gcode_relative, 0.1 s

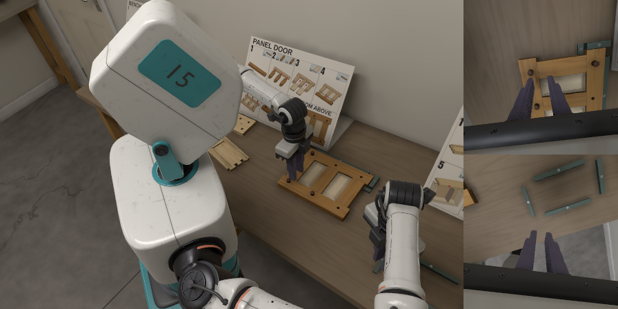R 442 -250 137, 0 0 -100, 4 -100 0, 18. L 411 137 62, 1 -1 -100, 87 49 0, 28. Base. Camera 91 -547 994, 13 67 -73, 93 -34 -15

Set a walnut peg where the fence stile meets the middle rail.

T2 G91 G1 X-6.3 Y25.2 Z0.5
